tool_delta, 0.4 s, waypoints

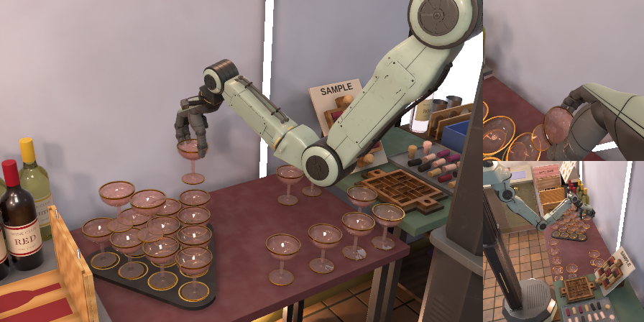R -126 634 1359, 0 100 0, -54 0 84, 78, tips 19 8 149, 31 105 150, 8 105 150, -13 52 67. Base. Camera 1638, 1 45 89, 100 -2 0

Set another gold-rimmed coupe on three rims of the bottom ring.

R629445487501500484485t501513500i500494500m500494499r500500500 B500500500
